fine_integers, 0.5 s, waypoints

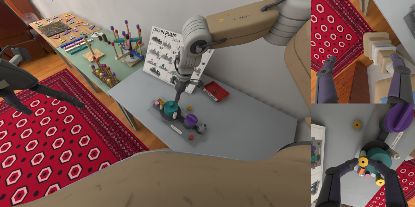R 369 -193 117, 1 0 -100, -88 47 0, 18, tips 0 -18 145, 0 17 146. L 265 242 307, 0 0 -100, 0 -100 0, 126, tips 0 75 146, 0 -74 147. Base. Camera 67 -39 567, 53 -6 -84, -15 -99 -2
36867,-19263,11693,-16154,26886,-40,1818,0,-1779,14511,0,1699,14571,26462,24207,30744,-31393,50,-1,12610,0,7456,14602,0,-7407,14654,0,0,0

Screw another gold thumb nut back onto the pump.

36916,-19305,11710,1040,31399,47,365,0,-413,13983,0,-514,13571,26477,24221,30720,-31389,47,4,12610,0,7457,14601,0,-7408,14653,8,6,4
